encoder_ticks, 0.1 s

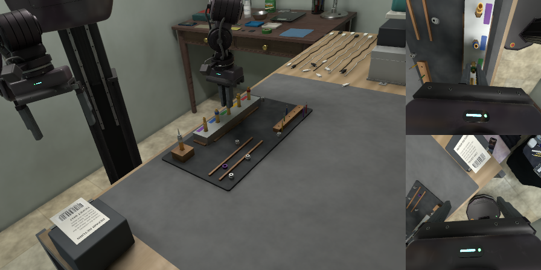R joints 10 -4 -24 113 2 -113 32, 460 -53 221, 16 7 -99, -16 -98 -10, 110. L joints 32 88 -70 117 -56 -18 -126, 291 386 77, 0 0 -100, -86 -51 0, 12. Torso joints 836. Base. Camera 1133 91 539, -82 20 -54, 31 94 -13
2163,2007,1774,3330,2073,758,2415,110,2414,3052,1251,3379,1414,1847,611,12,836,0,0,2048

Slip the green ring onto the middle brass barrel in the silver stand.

2163,2007,1774,3330,2073,758,2415,110,2414,3052,1251,3379,1413,1847,611,27,836,0,0,2048
